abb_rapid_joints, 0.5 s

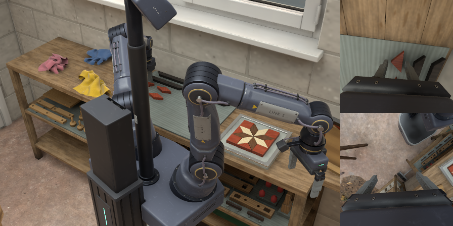R joints 47 -18 -5 108 -14 75 -24, 180 -471 302, -1 0 -100, 44 90 0, 110. L joints 47 49 9 60 -25 59 -108, 464 592 38, 0 -1 -100, 97 24 0, 47. Torso joints 490. Base. Camera -657 -836 1174, 53 60 -60, 73 -68 -3
T_ROB_R: MoveAbsJ [47.4,-17.9,-5.2,107.8,-14.3,74.5,-24.4], vmax, fine, tool0;
T_ROB_R: g_MoveTo 110.0;
T_ROB_L: MoveAbsJ [47.0,49.5,8.6,60.3,-24.7,59.3,-107.7], vmax, fine, tool0;
T_ROB_L: g_MoveTo 46.7;
Set_torso [490.2];
Set_base [0.0,0.0,0.0];

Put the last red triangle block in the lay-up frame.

T_ROB_L: MoveAbsJ [47.0,50.0,8.5,60.1,-24.8,59.0,-107.6], vmax, fine, tool0;
T_ROB_L: g_MoveTo 29.7;
Set_base [0.0,-0.1,0.0];
